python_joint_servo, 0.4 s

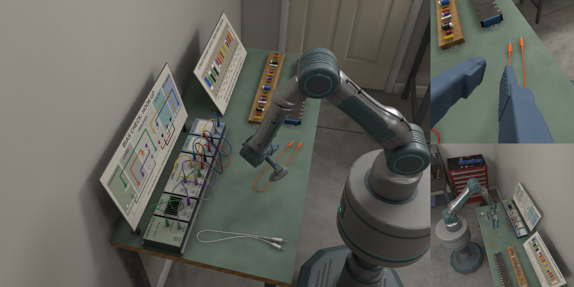R joints -12 42 118 -57 60 6, 458 -93 124, -12 -77 -63, -84 42 -35, 24. Torso joints 267. Base. Camera 252 995 1328, 26 -63 -73, -94 -33 -5
arm.servo_j([-0.209, 0.725, 2.066, -0.993, 1.046, 0.099])
arm.gripper.move(0.024)
torso.move(0.267)
base.move(0.000, 0.000, 0.000)

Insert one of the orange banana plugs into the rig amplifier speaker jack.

arm.servo_j([-0.044, 0.832, 2.041, -1.062, 1.144, -0.129])
arm.gripper.move(0.032)
